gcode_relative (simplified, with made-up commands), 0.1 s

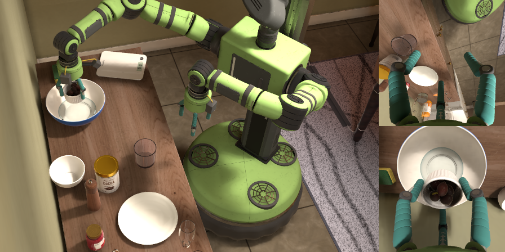R 499 -490 133, -1 0 -100, 0 100 0, 75. L 393 -35 215, 1 -3 -100, -89 46 -2, 90. Camera 1333 575 1560, -53 -35 -77, -61 79 6

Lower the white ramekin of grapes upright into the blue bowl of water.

T1 G91 G1 X0.0 Y-0.2 Z-2.5 A0.0 B0.0 C0.0 S65.7
